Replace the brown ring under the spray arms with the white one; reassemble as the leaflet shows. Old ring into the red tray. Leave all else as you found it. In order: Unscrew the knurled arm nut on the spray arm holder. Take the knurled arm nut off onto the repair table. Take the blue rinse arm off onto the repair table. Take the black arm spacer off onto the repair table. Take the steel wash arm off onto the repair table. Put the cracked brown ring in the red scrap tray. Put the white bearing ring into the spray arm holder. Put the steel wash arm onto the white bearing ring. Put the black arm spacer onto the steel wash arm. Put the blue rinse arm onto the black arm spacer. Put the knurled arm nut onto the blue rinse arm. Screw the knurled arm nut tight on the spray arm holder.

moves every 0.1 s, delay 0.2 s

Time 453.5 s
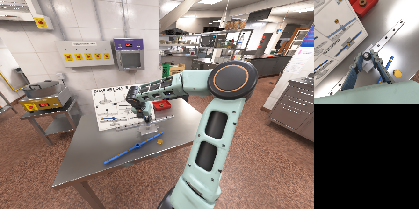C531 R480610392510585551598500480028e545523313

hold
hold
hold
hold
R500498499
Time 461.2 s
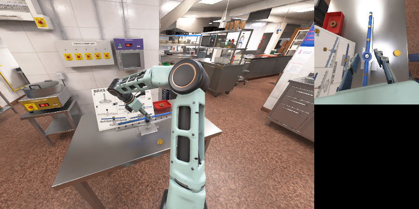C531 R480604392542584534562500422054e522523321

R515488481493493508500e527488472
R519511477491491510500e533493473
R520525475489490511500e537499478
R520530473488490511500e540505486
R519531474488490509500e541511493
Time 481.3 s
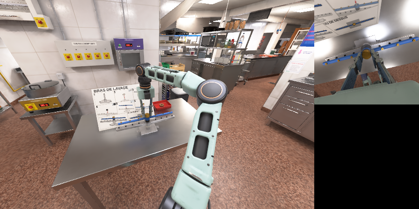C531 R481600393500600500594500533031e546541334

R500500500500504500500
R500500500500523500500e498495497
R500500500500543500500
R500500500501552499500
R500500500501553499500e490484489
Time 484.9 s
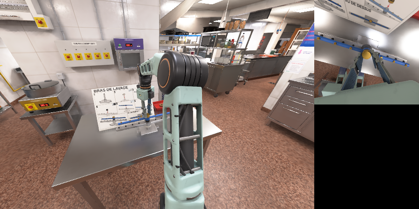C531 R481601393500600500558500581030e513516312

R500500500
R500500500500488500500
R500500500500468500500
R500500500499454501500
R500500500499449501500e510502504
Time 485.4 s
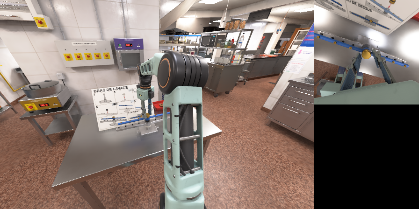C531 R481601393500600500552500585042e513516312

R500500500500449501500
R500500500500450500500
R500500500500448500500
R500500500500449501500e511503505
R500500500499449501500
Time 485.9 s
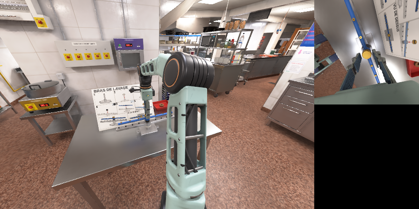C531 R481601393500600500464500593042e517517314

R500500500499449501500
R499501500500449501500
R500500500500450500500e511504505
R500500500500449500500
R501500500499449501500
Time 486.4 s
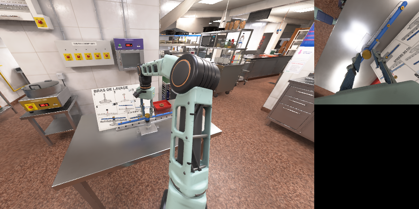C531 R481601393500600500402500522042e522519316

R500500500499449501500
R500501500500449500500e513508507
R500500500500460500500
R500500500500481500500
hold
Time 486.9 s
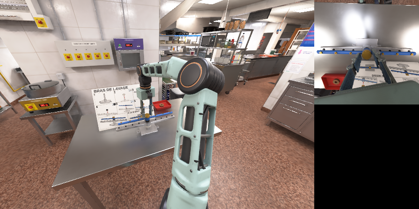C531 R481601393500600500427500432042e529522319

hold
hold
R500500500500501500460
R500500500500500500460
R500500500500500500460
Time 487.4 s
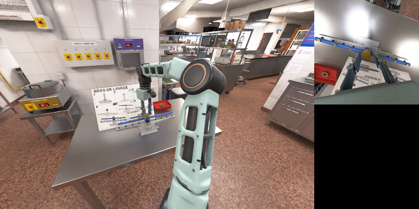C531 R481601393500600500439500421042e530523320

R500500500500500500466
hold
hold
R500500500500512500500
R500500500500534500500
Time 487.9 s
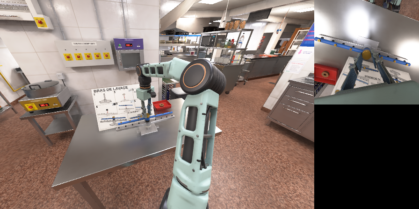C531 R481601393500600500439500421030e530523320

R500500500500549500500
R501500500500553499500e489494494
R501500500500553499500
R501500500500553499500
R501500500501553499500
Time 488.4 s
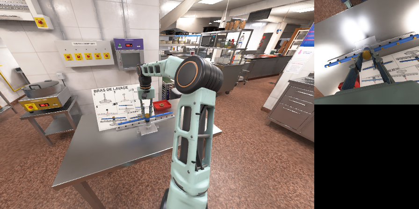C531 R481601393500600500402500482030e526520318

R501500500501553499500e491497496
R501500500500553498500
R501500500500553498500
R501500500500554498500
R501500500500553498500
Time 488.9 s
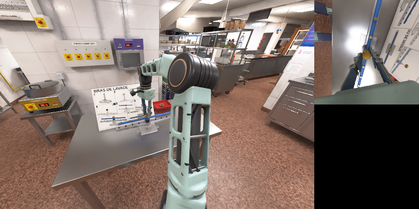C531 R481601393499600500432499573030e520518315

R501500500500554499500e493498499
R501500500500553499500
R501500500500542499500
R499500501501521500500
hold
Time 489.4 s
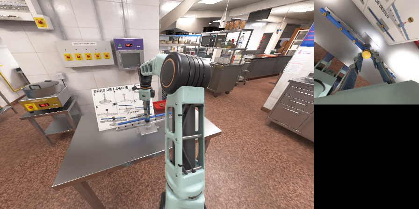C531 R481601393500600500523500597031e515517313

hold
R499498501
R499496501
hold
hold
R499496501500500500540
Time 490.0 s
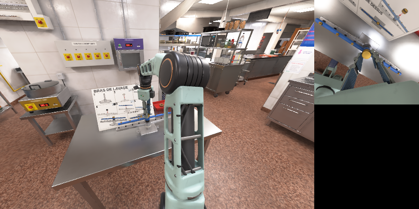C531 R481601393500600500533500594030e514517313

R499496501500500500540
R500497500500500500540
R500500500500500500539
hold
hold
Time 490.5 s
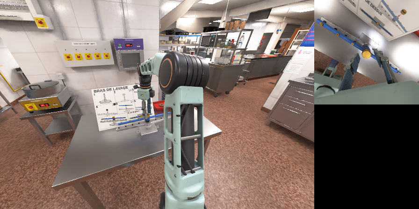C531 R481600393500600500533500594060e514517313

hold
hold
R500493499500500501500
R500481498
R503472489502500504500
R506472474503500510500
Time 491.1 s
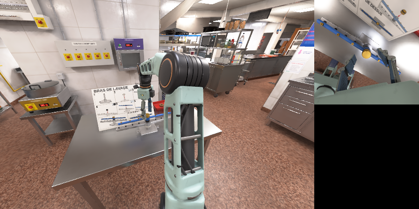C531 R481599393500600500534500594080e514516312

R509474461505500514500
R509480457506500516500
R509483456505500517500
R509484457505500516500
R507487462504499514500
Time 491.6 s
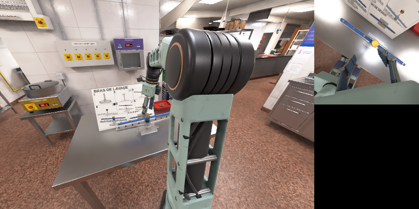C531 R485586378481598508534499594080e515507287

R506490470503499511500
R504494481501500507500
R502497492500500503500
hold
hold
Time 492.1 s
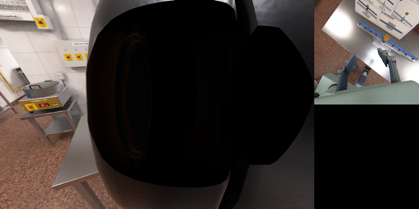C531 R489579360459590516534499594080e508506263

hold
hold
hold
hold
hold
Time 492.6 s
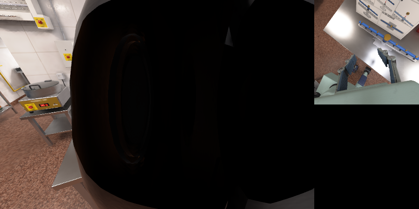C531 R489579359459590515533500594080e508506263

hold
hold
hold
hold
hold
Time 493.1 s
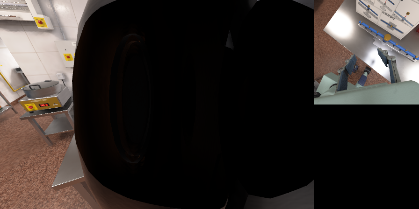C531 R489579359459590515533500594080e508506263

done
